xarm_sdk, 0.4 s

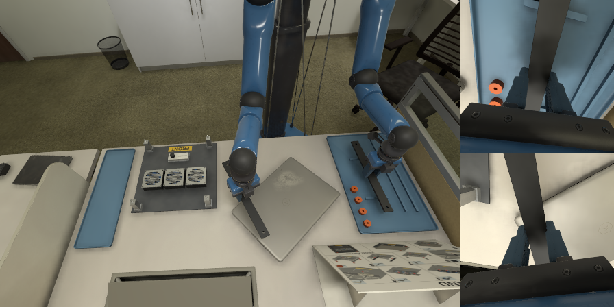R 547 -403 857, 0 0 -100, -20 98 0, 29. L 559 110 796, 0 0 -100, 16 99 0, 29. Base. Camera 863 -481 1598, -56 8 -83, 23 97 -6
right.set_servo_cartesian([547.1, -402.6, 857.1, -179.9, -0.1, -168.6])
right.set_gripper_position(262)
left.set_servo_cartesian([558.7, 110.4, 795.5, 179.9, 0.0, 170.8])
left.set_gripper_position(262)
base.move(0.0, 0.0, 0.0)

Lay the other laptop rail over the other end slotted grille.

right.set_servo_cartesian([546.3, -399.5, 866.4, -180.0, -0.3, -168.6])
right.set_gripper_position(0)
left.set_servo_cartesian([548.6, 64.9, 799.8, 180.3, 0.2, 174.1])
left.set_gripper_position(0)
base.move(-0.1, -0.1, 0.0)
